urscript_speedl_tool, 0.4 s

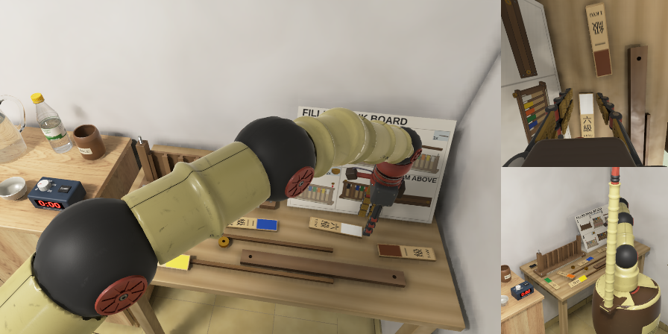R 324 768 543, 0 100 0, -24 0 -97, 50. Base. Camera 1605, 0 72 70, 100 0 0

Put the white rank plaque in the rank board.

speedl(in_tool([0.001, 0.003, 0.021, 0.00, 0.00, 0.00]), a=5)
rq_move(158)
set_base([0.000, 0.000, 0.000])
